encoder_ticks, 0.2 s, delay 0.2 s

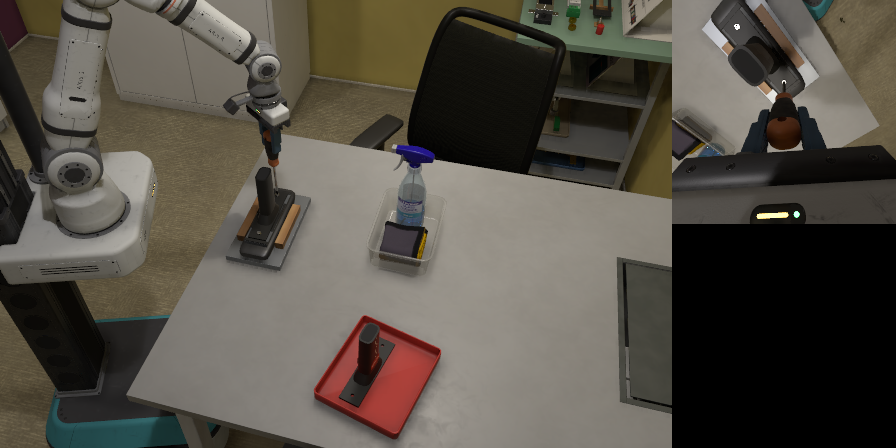R joints -18 17 121 1 42 162, 470 131 231, 0 1 -100, -57 82 0, 31. Torso joints 508. Base. Camera 551 -1079 1199, 4 69 -72, 100 -7 -1
1849,2237,3421,2055,2531,3892,31,508,0,0,2048

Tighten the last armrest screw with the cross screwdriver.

1848,2231,3418,2051,2541,3892,22,508,0,0,2048
